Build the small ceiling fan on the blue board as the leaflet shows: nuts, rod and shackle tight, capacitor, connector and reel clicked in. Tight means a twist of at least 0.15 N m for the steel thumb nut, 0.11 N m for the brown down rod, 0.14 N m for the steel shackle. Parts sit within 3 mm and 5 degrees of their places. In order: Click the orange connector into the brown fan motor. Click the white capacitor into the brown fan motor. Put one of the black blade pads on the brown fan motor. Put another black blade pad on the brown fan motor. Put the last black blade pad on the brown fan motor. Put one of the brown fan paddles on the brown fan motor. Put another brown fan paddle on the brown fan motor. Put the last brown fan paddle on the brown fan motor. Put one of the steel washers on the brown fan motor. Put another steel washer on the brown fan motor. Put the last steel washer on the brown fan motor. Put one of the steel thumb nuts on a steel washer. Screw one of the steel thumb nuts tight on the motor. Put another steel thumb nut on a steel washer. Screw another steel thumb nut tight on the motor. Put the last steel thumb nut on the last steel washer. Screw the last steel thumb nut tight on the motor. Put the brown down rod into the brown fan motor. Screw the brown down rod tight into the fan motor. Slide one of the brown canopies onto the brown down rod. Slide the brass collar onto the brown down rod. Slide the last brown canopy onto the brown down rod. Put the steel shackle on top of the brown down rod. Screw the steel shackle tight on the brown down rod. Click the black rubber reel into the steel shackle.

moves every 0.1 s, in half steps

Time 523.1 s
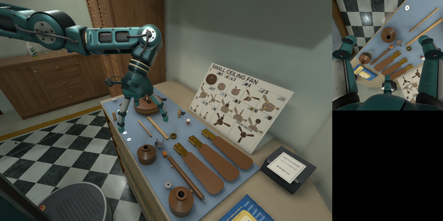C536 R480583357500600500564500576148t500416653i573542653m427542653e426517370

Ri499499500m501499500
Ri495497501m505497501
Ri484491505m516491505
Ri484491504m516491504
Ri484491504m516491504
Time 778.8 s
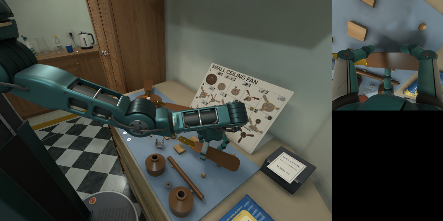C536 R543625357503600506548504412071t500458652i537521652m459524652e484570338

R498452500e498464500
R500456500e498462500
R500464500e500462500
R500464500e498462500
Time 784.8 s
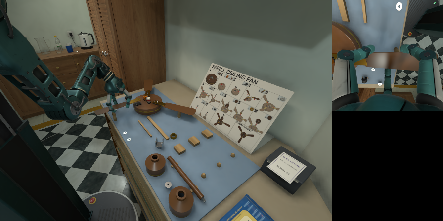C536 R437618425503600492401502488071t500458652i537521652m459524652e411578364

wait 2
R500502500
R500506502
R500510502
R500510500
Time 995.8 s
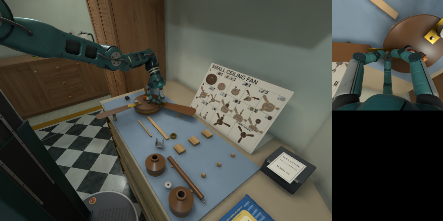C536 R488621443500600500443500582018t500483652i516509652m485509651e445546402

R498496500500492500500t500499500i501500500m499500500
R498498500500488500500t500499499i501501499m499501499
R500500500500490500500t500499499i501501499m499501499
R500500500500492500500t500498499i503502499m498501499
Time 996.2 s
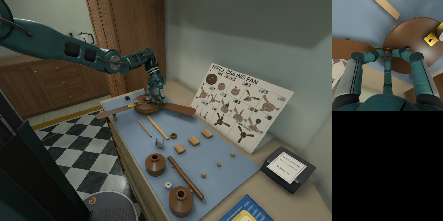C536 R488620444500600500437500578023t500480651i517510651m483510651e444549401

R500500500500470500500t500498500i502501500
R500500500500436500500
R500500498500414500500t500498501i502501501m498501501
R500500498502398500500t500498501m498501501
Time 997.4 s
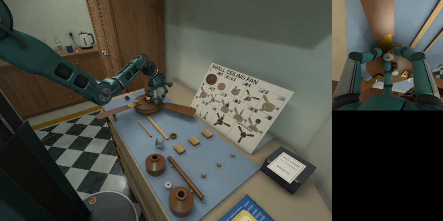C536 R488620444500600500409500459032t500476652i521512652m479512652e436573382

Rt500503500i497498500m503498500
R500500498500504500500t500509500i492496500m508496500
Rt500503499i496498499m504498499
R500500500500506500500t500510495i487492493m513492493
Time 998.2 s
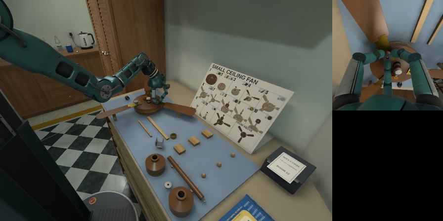C536 R488621443499600500401499490017t500483651i514508651m485509652e436571384

R498502502500614500500i472484480
R498500502498614498500
R498500502498598500500
R500500502498582500500
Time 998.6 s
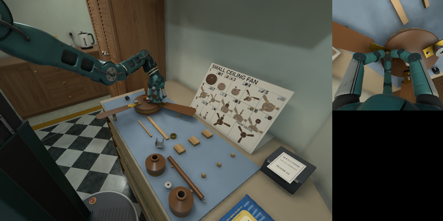C536 R487621443500600500421500562017t500484651i514508651m485509652e441559395

R501500504500572500500
R500500502500552500500
hold
hold
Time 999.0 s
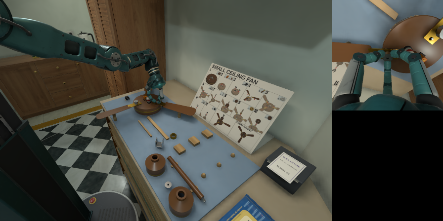C536 R487621443500600500443500582017t500484651i514508651m485509652e445547402

hold
Rt500515493i481489489m520488488
R500498502500496500500t500503499i495497498m505497498
R500498502500490500500t500499500i501500500m499500500
R500500502500482502500t500499500
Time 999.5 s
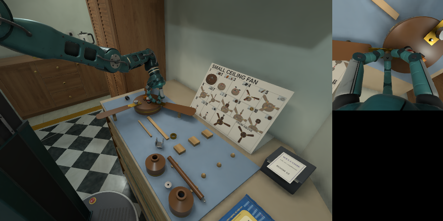C536 R487620443500600500439500579021t500481652i516509652m483510652e445548402

R500500502500456502500t500499499i501501499m499501499
R500500502502428500500t500499499i501501499m498501499
R500500500502410500500t500497499i503502499m497502500
R500500498500396500500
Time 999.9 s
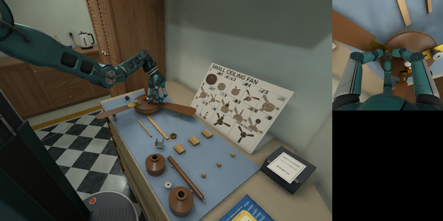C536 R487620444499600501407499536026t500478651i519511651m481511651e440561394

R500500498500384498500
R499500496502380498500i501501501m498501501
R502500498502400498500t500499501i501501501
R502500500502444498500
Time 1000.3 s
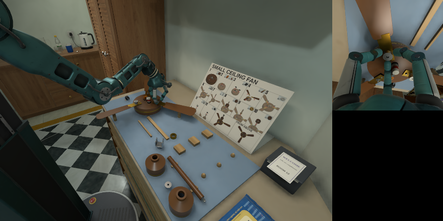C536 R487620444500600500406500465030t500477652i520512652m480512652e436572382

R502502500500482500500t500499501
R500502500t500499500
Rt500499500i501500500
Rt500504500i497498500m504498500
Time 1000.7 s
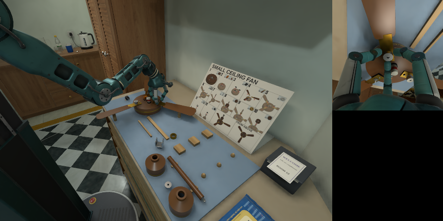C536 R488620444500600500409500458031t500476652i521512652m479512652e436573381

R500500498500504500500
Rt500505500m504497500
R498500500500504500500t500505500i496498500m504498500
R498500500500506500500m501500500
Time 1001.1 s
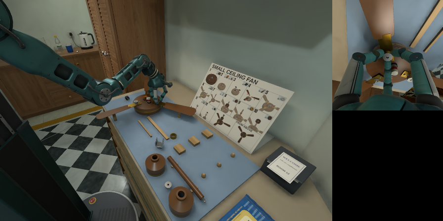C536 R488620443500600500408500460023t500481652i517510652m483510653e436573381

R500500500500510500500t500502499i498499499m503498498
R500502500500530502500t500510495i488493493m514492492
R500502500500570502500t500514493i483490490m519489489
R500502500500602500500
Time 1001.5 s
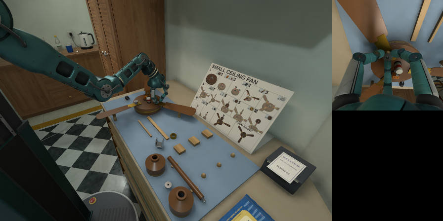C536 R487621443499600501400499495018t500483652i515509651m485509652e436570384

R500502500498616500500t500516492i482489489m520488488
R500500500498612500500t500518490i480488487m522487486
R500500500498594500500t500520489i478487486m524486484
R500500500500578500500
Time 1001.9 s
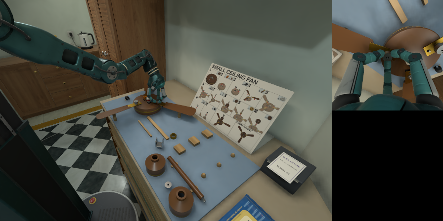C536 R487621444500600500424500565017t500483652i515509651m485508651e441558396

R500500500500568500500t500520489i477487485m524486484
R500500500500542500500
Rt500518490i480488487m521487486
Rt500514493i485491491m517490490
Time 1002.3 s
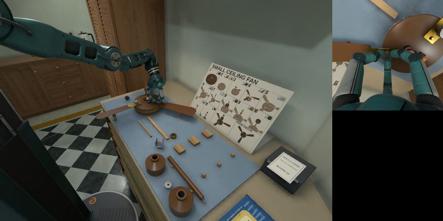C536 R487621444500600501443500582018t500483652i515509651m485508652e445547402

hold
Rt500511495i488493494m513492493
R500498500t500504498i496497498m505497498
R500498500500496500500t500499500i501500500m499500500
R500498500500492500500t500499500
R500500500500482500500t500499500i501501500m499501500
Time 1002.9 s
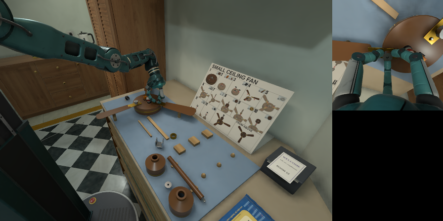C536 R487621444500600500441500581021t500481652i516510652m484509652e445548402

R500500500500456500500t500498500i501501500m498501500
R500500500500428500500t500497499i503501499m497502499
R500500498500410500500t500497499
R500500498500394500500
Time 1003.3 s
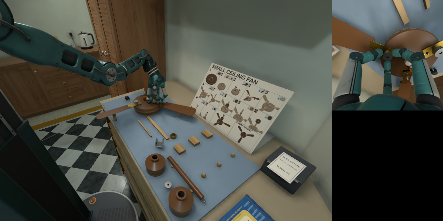C536 R487621444499600500410499544027t500477651i519511651m481511651e440561394

R500500498500384500500t500499501i501501501m498501501
R502500498502380500500t500499501i501501501m498501501
R502500498502398498500
R502500500502444498500t500499500i501501501
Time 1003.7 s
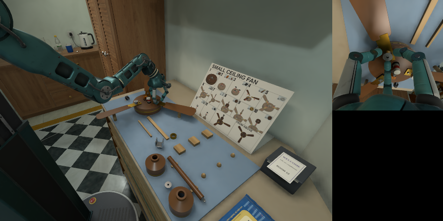C536 R487620443500600500406500465031t500476652i520512652m479512652e436572382

hold
R500500500500498500500
hold
hold
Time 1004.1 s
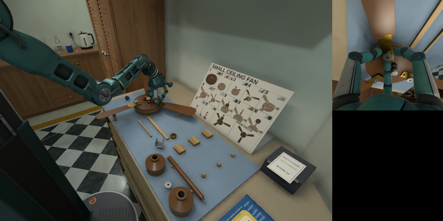C536 R488620443500600500409500458032t500475652i521512652m479512652e436573381

R500500500500502500500t500504500i496498500m503498500
R500500500500504500500
R500500500500506500500t500504500i496497500m504498500
R498500500500506502500t500504500i496497500m504498500
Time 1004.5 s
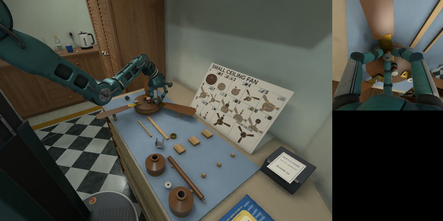C536 R488620443500600500409500460026t500479652i518511652m482511652e436573381

R498500500500508500500t500504500m504498500
R500500500500518500500t500502499i496498498m503498499
R500502500500556500500t500510494i485492491m513492492
R500502500500596502500t500518490i476486484m523487485
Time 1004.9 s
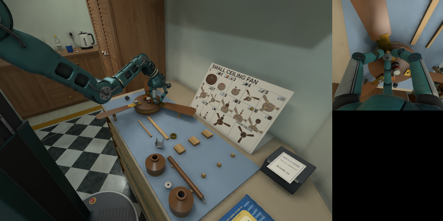C536 R487621443500600500402500479020t500481652i515509652m484509652e436571384

R500502500500616500500t500520489i475486483m524486483
R500500500498616500500t500520489i473485481m525485482
R500498500498600500500t500520489
R500498500500582500500
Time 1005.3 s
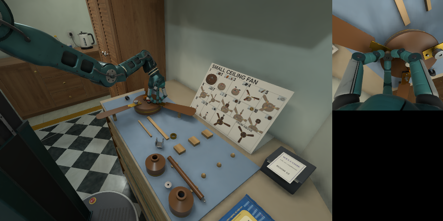C536 R488621444499600500417499556017t500483651i515509651m486508651e441558396

R500498500500572500500
R500498500500550500500
R500498500500522500500
Rt500520489i472484480m525486482
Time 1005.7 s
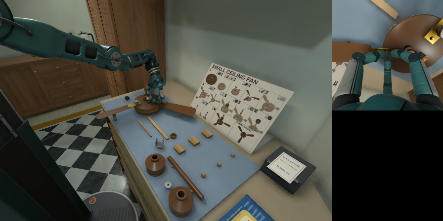C536 R488621443500600500443500582017t500483651i515509651m486508651e445547402

R498498500500500500500
Rt500518490i475485483m523487485
Rt500509496i488493494m511494494
R500498500500496500500t500499500i500500501m500500501
R500496500500492500500i501500500m499500500
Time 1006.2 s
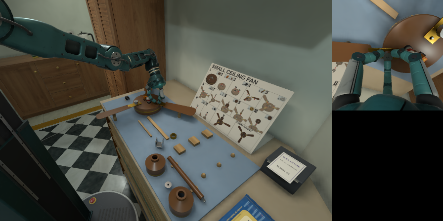C536 R488621443500600500442500581019t500482651i516509652m485509651e445547402

R500498500500488500500t500499500i501501500m499501500
R498500500500464500500t500499500i501501499m499501499
R500500500500434500500t500498499i502501499m498501499
R500500498500414500500t500498499
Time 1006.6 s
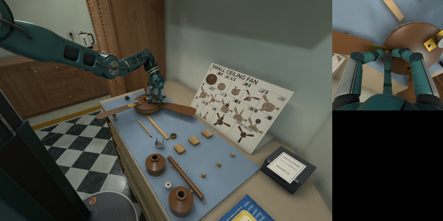C536 R487621444499600500427499569023t500480651i518510652m483510651e442556397

R500500498502400500500
R498500498502388500500t500500501
R500500498500382498500t500500501i501501501m499501501
R502500498500388498500t500498501i502501501m498501501
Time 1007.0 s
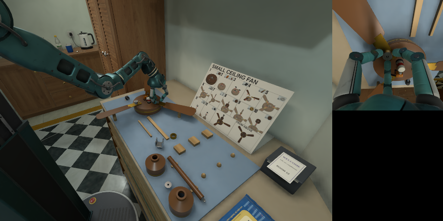C536 R487620444499600500401499488027t500478651i519511652m482511651e437570385

R502500498502428498500m498501501
Rt500498501m498501501
Rt500498501i501501500m498501501
hold
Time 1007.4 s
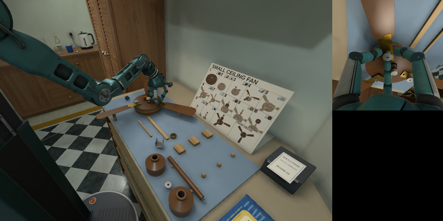C536 R488620443500600500409500458031t500476652i520512652m480512652e436573381

Rt500502500i498499500m502499500
R500500500500502500500t500505500i496498500m504498500
R500500500500504500500t500505500
R500500500500504500500t500505500i496498500m504498500
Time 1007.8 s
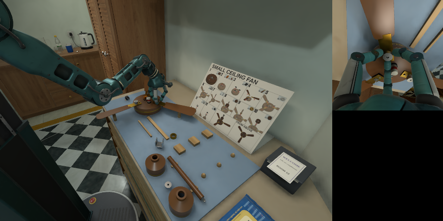C536 R488620443500600500409500459025t500480653i518510652m482510652e436573381

R500500500500506500500t500501500i499500500m501500500
R500500500500508500500t500507497i491495496m509495496
R500502500500518500500t500514493i482490490m518490490
R498502500500556502500m516491490
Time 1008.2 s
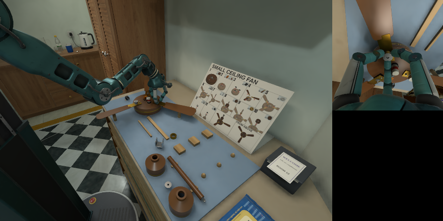C536 R488621443500600500406500466019t500483652i516509652m485509652e436572382

R498502500500596502500t500514493i482490489m518490489
R498502502498616500500i482489489m519489489
R498500502498616500500t500517491i479488486m522487486
R500500502498600500500t500519489i476486483m525486483
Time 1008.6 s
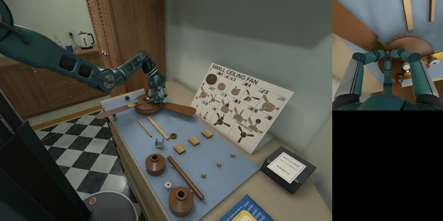C536 R488621443500600501405499531018t500483651i515509651m485509651e439562393

R500500502498584500500t500520488i474485482m526485482
R500500502500574500500t500521488m527484481
R500498502500552500500i474485482
R500498502500524500500
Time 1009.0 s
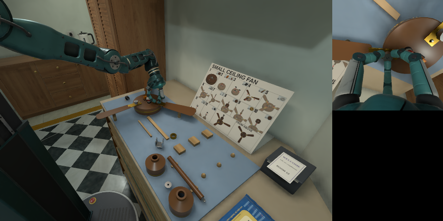C536 R487621443500600500441500581017t500484651i515509651m485509651e445548402

hold
hold
R500498502500498500500t500514493i482490489m519489489
R500498502500496500500t500503499i495497498m505497498
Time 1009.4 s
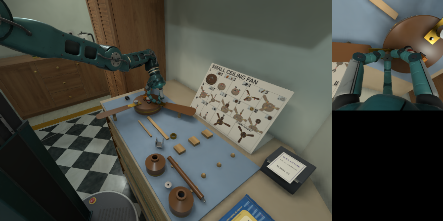C536 R487621443500600500442500582017t500484651i515509651m485509651e445547402

R500498502500492500500t500499500i501500500m499500500
R500498502500482502500t500499500m499501500
R500498502500456502500t500499499i501501499m499501499
R500498502500428500500t500499499i502501499m498501499
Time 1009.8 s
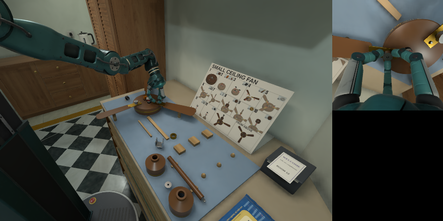C536 R488620444499600500430499571023t500480652i517510652m483510651e443552399

R498500500502408500500t500498499
R498502498502394500500i502501500
R499502496500386498500t500499500
R501500496500382498500
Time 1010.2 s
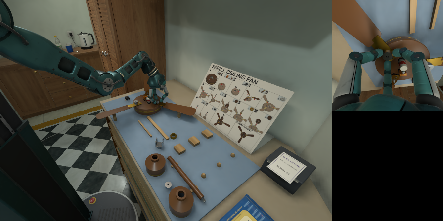C536 R487621444499600500401499514026t500478651i519511651m482511651e437568387

R502500498502400498500
R502500500502444500500t500499501m498501501
Rt500498501i501501501
R500500500500498500500t500498501i502501501m498501501
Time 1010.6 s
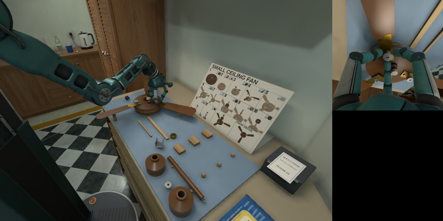C536 R488620443500600500409500458028t500478652i519511651m481511651e436573381

Rt500498501m498501501
hold
hold
R500500500500502500500t500502500i500500501m501499500
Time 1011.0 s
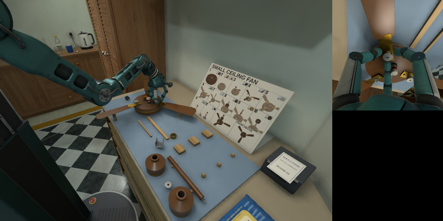C536 R488620443500600500409500458032t500476653i521512652m479512652e436573381

R500500500500504500500t500505500i497498501m504498500
R500500500500504500500t500505500i496498500
R500500500500506500500t500505500i495497500m504498500
R500500500500510500500t500504500i495497500m504498500
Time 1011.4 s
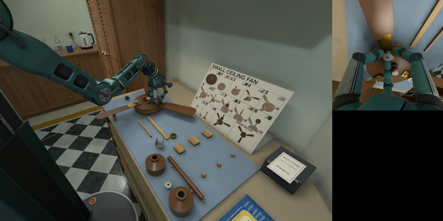C536 R488620443500600500408500462023t500481653i517510653m483510653e436573381

R500500500500520500500t500506498i492496497m507496497
R498502500500556502500t500513493i484491490m516491490
R500504500500594502500t500517490i479488486m521488486
R500502500498614500500t500515492i483490489m517490490
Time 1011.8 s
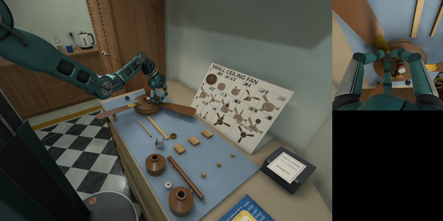C536 R488621444499600501400499510018t500483652i515509652m485509651e437569386

R500500500498616500500t500516492i481489488m519489489
R500500500500600500500t500519490i477487485m522487486
R498500500500584500500i475486483m523487485
R498500500498574500500m522487486
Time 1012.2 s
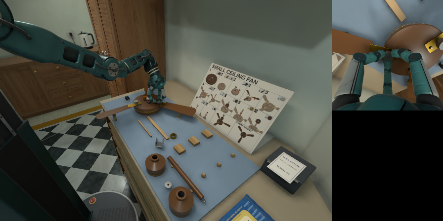C536 R488621443500600501430500572017t500484651i516509652m486508651e442555398

R498498500498552500500i476486484
Rm521488486
hold
hold
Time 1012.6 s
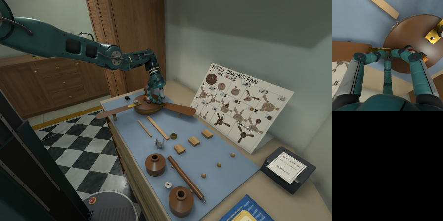C536 R488621443500600500442501582017t500484651i516509652m486508651e446546403

Rt500512494i484490491m514492492
Rt500503499i496498499m504498499
Rt500499500i501500500m499500500
Rt500499500
Rt500498499i501501499m499501499
